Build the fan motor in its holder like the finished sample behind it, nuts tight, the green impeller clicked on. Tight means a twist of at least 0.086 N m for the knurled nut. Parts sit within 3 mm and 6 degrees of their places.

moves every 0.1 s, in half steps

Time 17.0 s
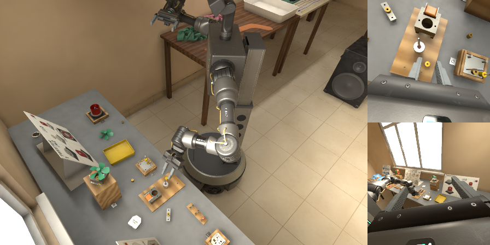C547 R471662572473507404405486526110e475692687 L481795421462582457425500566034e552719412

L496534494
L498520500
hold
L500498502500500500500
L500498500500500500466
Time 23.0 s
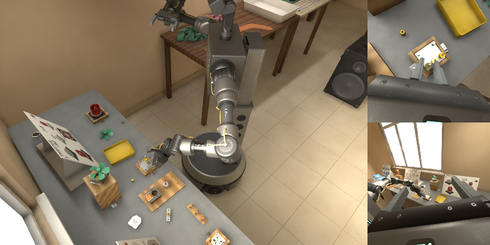C547 R471662572473507404405486526110e475692687 L457795440443582505509500600024e552720412

hold
L500476500
L502448496500498500500
L502424486500492498500e494432488
L505420470500482496540
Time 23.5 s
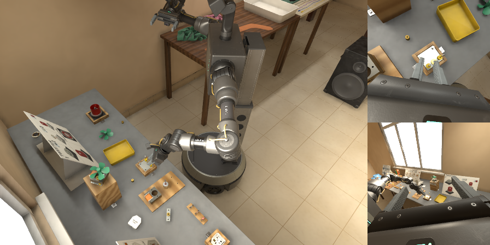C547 R471662572473507404405486526110e475692687 L457784438443582503506500600024e551711410

L508442444500470494540
L512474424500460492540
L514500414500456490540
L514510412500454490530
L514514412502452490500
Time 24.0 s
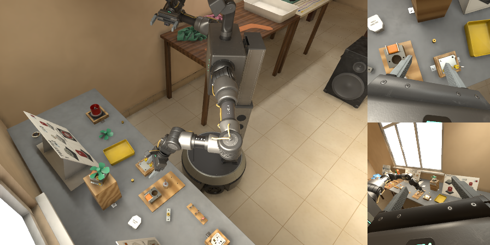C547 R471662572473507404405486526110e475692687 L460780420451586486472500596082e552709410

L516516414502452490500
L516516414502454490500
L516516416504456492500
L514520422504458492500
L512526434504464494500
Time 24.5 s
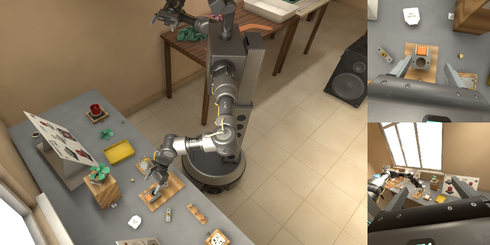C547 R471662571473507404405486526110e475692687 L464785399465590473438500578082e546701409

L507524458502476496500e460452501
L507522480500488498500
L502516494
hold
L500502500500500500500
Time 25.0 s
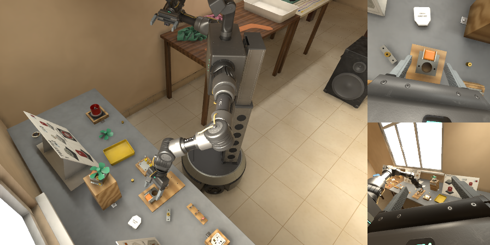C547 R471662572473507404405486526110e475692687 L465789395469590471432500573082e539693410

hold
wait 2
L498518496
L494536494
L494544496
L494538498
